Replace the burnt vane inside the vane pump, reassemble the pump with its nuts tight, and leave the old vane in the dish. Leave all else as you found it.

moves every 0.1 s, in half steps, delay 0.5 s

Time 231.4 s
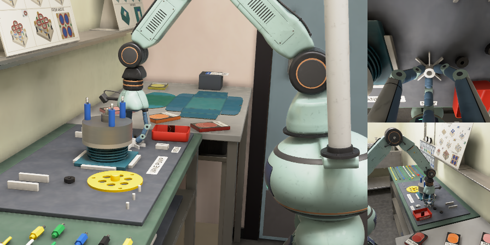C513 R465602625500600500565500576021t500483648i517510647m485509647e523477612

R500426500
R500410500
R499402498
R498400494
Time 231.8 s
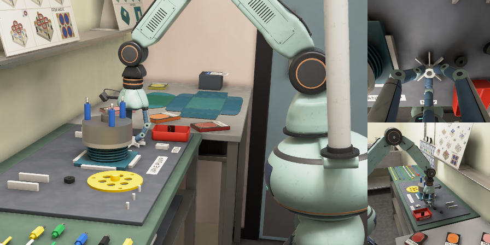C513 R464599625500600500565500576018t500484646i516510646m486508646e524475612

R496400489
R492408482
R489418474
R486438464
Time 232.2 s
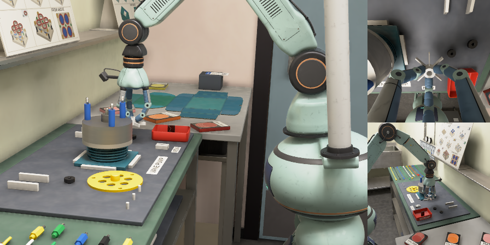C513 R464580624500600500565500576018t500484646i516509646m487508646e534467610

R483460455
R476478438
R471490425
R468498414
